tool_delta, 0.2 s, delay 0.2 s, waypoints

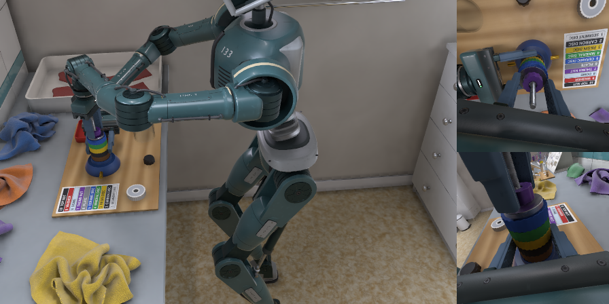R -414 925 1187, 8 25 -97, -100 0 -9, 55. L -413 850 1186, 0 100 0, -25 0 -97, 41. Base. Camera 1003, -1 62 78, 100 2 0

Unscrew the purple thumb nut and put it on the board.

R500501500500499500492 L500500500500500482460 B500500500
